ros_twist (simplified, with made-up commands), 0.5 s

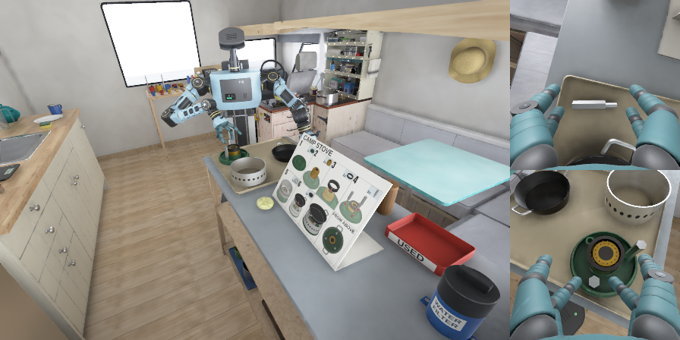R 433 -47 111, 44 47 -77, 73 -68 0, 112, tips 19 -67 131, 19 67 131, -19 28 131, -19 -28 132. L 634 379 55, 35 25 -90, 59 -81 0, 95, tips 19 55 131, 19 -56 131, -19 -55 132, -19 55 131. Base. Camera 1708 84 637, -86 0 -51, 4 100 -6

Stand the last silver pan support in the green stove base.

right_twist: {linear: {x: 0.069, y: -0.024, z: 0.101}, angular: {x: 0.00, y: 0.01, z: -0.06}}
right_gripper: {position: 0.112}
right_thumb: {thumb_x: 0.000, thumb_y: 0.000, thumb_z: 0.000}
right_index: {index_x: 0.000, index_y: 0.000, index_z: 0.000}
right_middle: {middle_x: 0.000, middle_y: 0.000, middle_z: 0.000}
right_ring: {ring_x: 0.000, ring_y: 0.000, ring_z: 0.000}
left_twist: {linear: {x: -0.003, y: -0.003, z: 0.004}, angular: {x: 0.14, y: -0.18, z: 0.01}}
left_gripper: {position: 0.094}
left_thumb: {thumb_x: 0.000, thumb_y: 0.000, thumb_z: 0.000}
left_index: {index_x: 0.000, index_y: 0.000, index_z: 0.000}
left_middle: {middle_x: 0.000, middle_y: 0.000, middle_z: 0.000}
left_ring: {ring_x: 0.000, ring_y: 0.000, ring_z: 0.000}
cmd_vel: {linear: {x: 0.000, y: 0.000}, angular: {z: 0.000}}
